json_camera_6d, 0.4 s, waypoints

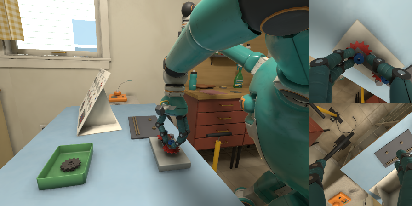R 168 -253 868, -3 97 26, -42 22 -88, 126, tips 0 -75 146, 12 74 147, -12 74 147. L 52 118 501, -4 97 26, -77 -19 61, 22, tips 0 20 146, 12 -19 146, -12 -19 147. Base. Camera 318, 3 -97 -26
{"right": {"position": [0.168, -0.253, 0.868], "rotation": [0.909, 0.134, -0.396, -0.417, 0.223, -0.881], "gripper": 0.126, "thumb": [0.000, -0.075, 0.146], "index": [0.012, 0.074, 0.147], "middle": [-0.012, 0.074, 0.147]}, "left": {"position": [0.052, 0.118, 0.501], "rotation": [-0.635, 0.177, -0.752, -0.771, -0.193, 0.607], "gripper": 0.022, "thumb": [0.000, 0.020, 0.146], "index": [0.012, -0.019, 0.146], "middle": [-0.012, -0.019, 0.147]}, "base": [0.000, 0.000, 0.000]}

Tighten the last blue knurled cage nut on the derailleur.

{"right": {"position": [0.168, -0.253, 0.869], "rotation": [0.909, 0.134, -0.396, -0.417, 0.223, -0.881], "gripper": 0.126, "thumb": [0.000, -0.075, 0.146], "index": [0.012, 0.074, 0.147], "middle": [-0.012, 0.074, 0.147]}, "left": {"position": [0.051, 0.119, 0.498], "rotation": [0.262, 0.256, -0.930, -0.964, 0.032, -0.263], "gripper": 0.022, "thumb": [0.000, 0.019, 0.146], "index": [0.012, -0.018, 0.147], "middle": [-0.012, -0.018, 0.147]}, "base": [0.000, 0.000, 0.000]}
